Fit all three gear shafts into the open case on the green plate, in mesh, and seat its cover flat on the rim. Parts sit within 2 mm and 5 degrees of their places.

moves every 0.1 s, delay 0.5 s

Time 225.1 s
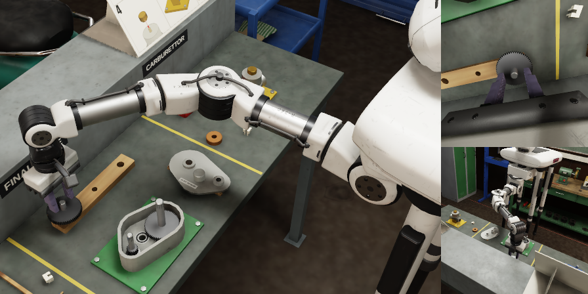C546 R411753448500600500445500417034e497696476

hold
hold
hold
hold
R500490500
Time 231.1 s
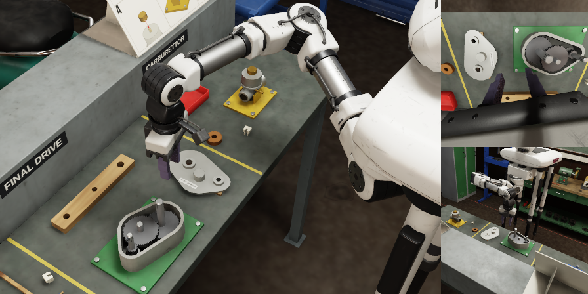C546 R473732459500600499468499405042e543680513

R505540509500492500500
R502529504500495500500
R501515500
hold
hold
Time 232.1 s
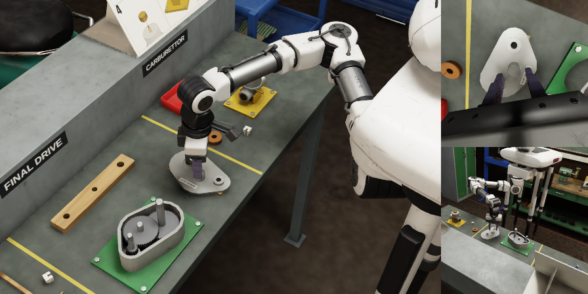C546 R486757478500600500493500400042e565698522

R500516500
R500510500
hold
hold
R500500500500500500464
hold
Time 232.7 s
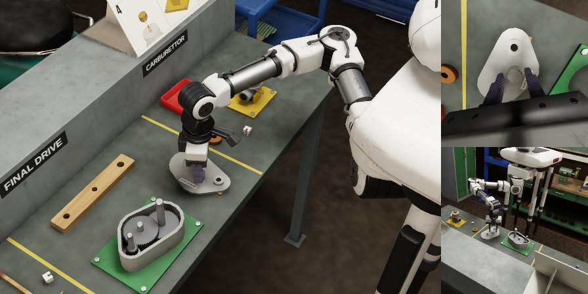C546 R486762478500600499493499400037e565701523

hold
hold
hold
hold
R500490500500502500500e499490499
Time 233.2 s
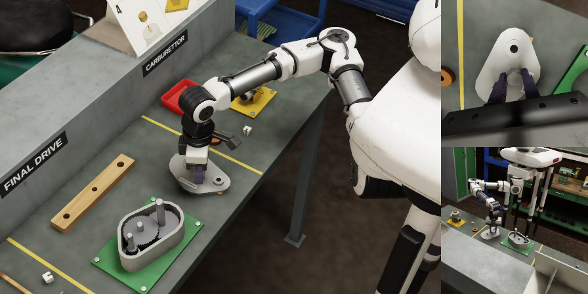C546 R486764478500600500493500400028e565702523

R499479499500506500500
R499469499501512500500
R498466497500517500500
R497465496500520500500
R496466493500520500500e494478496
R494468490500520500500e491477495
R491470487500520501500e488478494
R489473484500521501500
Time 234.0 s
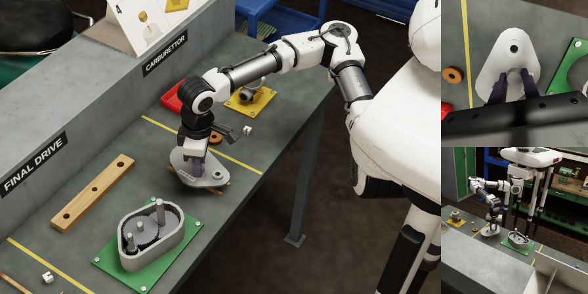C546 R486753478500600500479500402028e565696522

R487476481500521500500
R485480477500520500500
R484484475500520500500
R483488473500520500500e475482487
R482492472500520500500e473483485
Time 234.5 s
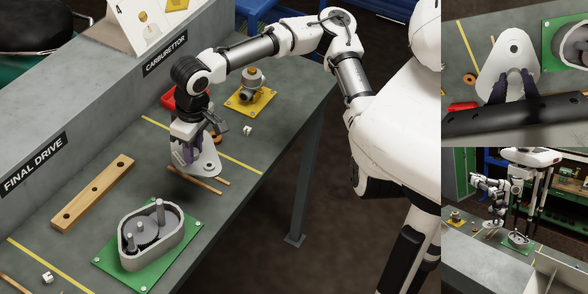C546 R482738472499600500446499416028e560685520

R482495472500520500500e473486485
R482498472500520501500e473491485
R482499472500520501500e470502487
R482500472500520500500e468507486
R482500471500521500500
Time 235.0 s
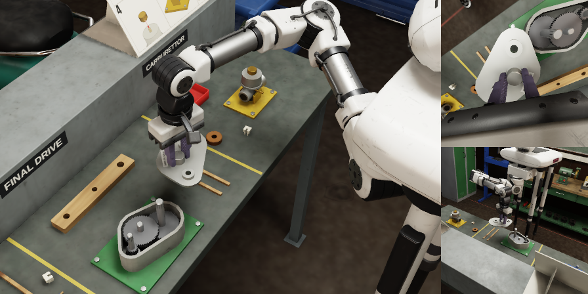C546 R474731460499600500420500441028e547677514

R482501471500521500500
R482500471500520501500
R483502472500519501500
R485506477500517500500
R489508482500514500500
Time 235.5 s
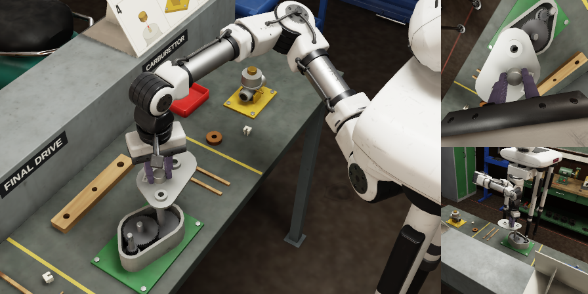C546 R465731446499600501404499473028e532676506

R494506490500508500500
hold
hold
R500499501500500500500
hold
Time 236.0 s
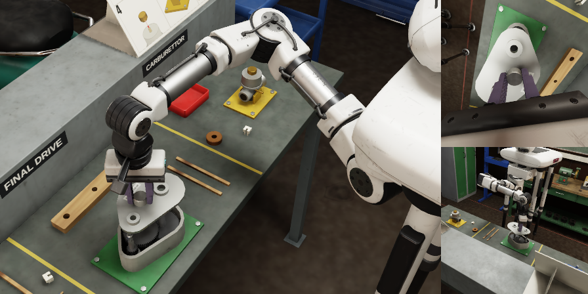C546 R457732434499600501400499502028e522674499

R500501500
R500504499e500498499
R500508499500501500500
R500509500
R500511500
R500514500
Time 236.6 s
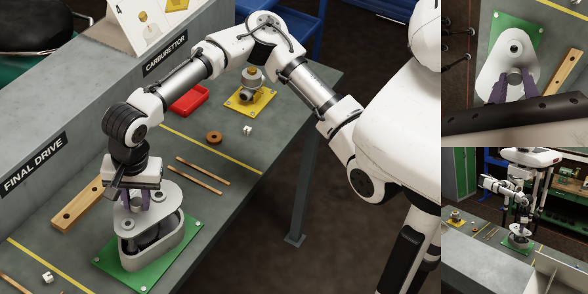C546 R456734432499600501400499506028e520675497

R500517500
R500518500
R500518500
R500518500
R500516500e498505500
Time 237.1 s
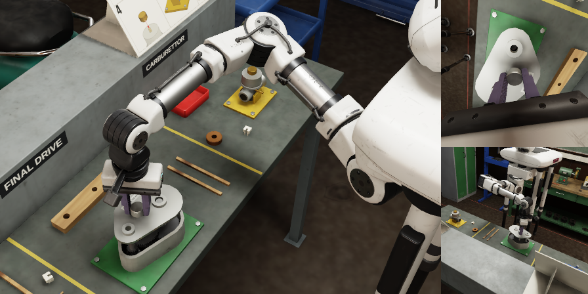C546 R456739432499600501400498507028e519677497

R500513500
R500508500
hold
R500501500
hold
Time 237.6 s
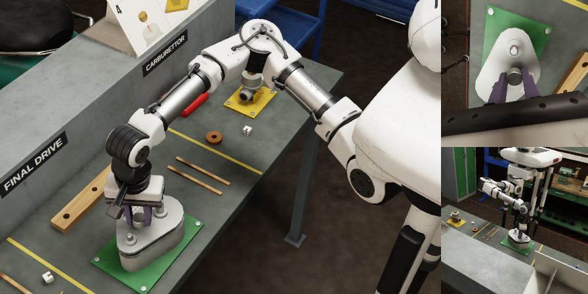C546 R456749432499600501400499507028e518681498

hold
R500501500500500500512
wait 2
R500501500
R500496500
R500487500
R500475500
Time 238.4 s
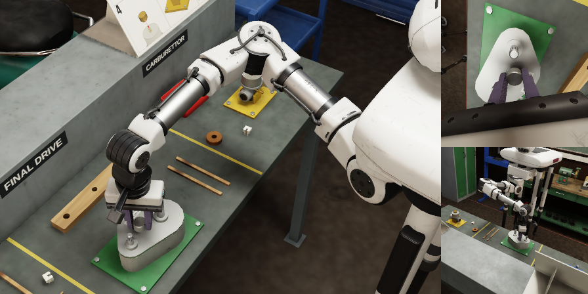C546 R456751432499600501400499507031e517682498

R500464500e505483498
R500458500e506478496
R500456500e505482496
R500462500e501496499
R500470501500500500500e499502500
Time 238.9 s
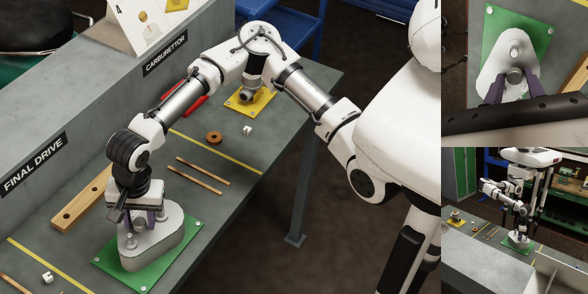C546 R456748432499600501400499507040e518680498

R500482500e499502500
R500492500
hold
hold
hold
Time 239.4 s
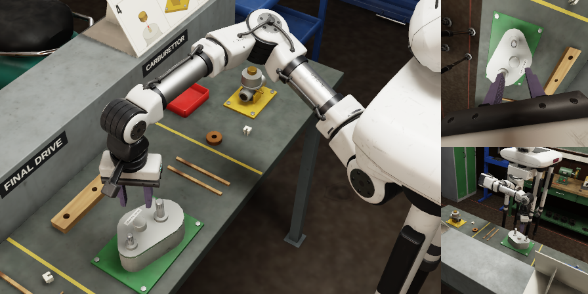C546 R456728432499600501400499507040e520674497

hold
hold
hold
hold
hold
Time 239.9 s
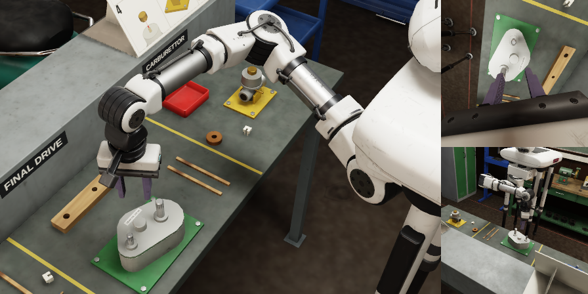C546 R456725432499600501400499507040e519674496

hold
hold
hold
hold
hold
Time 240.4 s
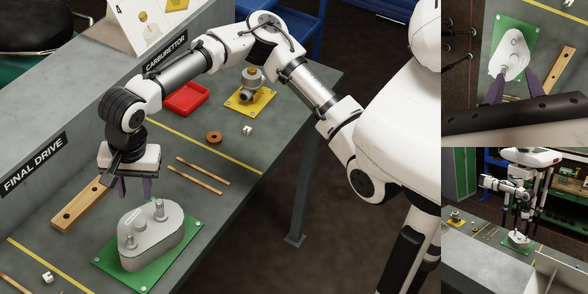C546 R456725432499600501400499507040e519674496

done
